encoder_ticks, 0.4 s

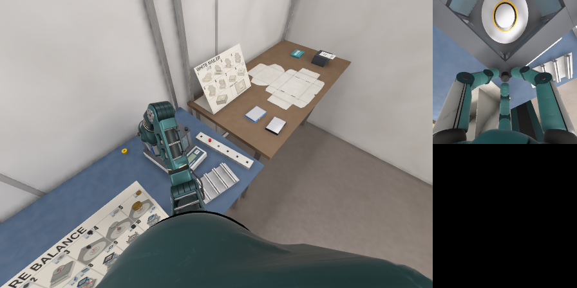R joints -3 34 102 29 -104 147, 552 76 196, 0 -1 -100, -63 -78 0, 27, tips 0 -21 152, 19 11 152, -19 11 152. Torso joints 746. Base. Camera 100 -22 781, 56 -18 -81, -30 -95 0
2014,2431,3205,2380,865,3722,27,0,-21,152,19,11,152,-19,11,152,746,0,0,2048

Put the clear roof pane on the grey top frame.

2014,2451,3217,2384,837,3739,28,0,-21,152,19,11,152,-19,12,152,746,0,0,2048
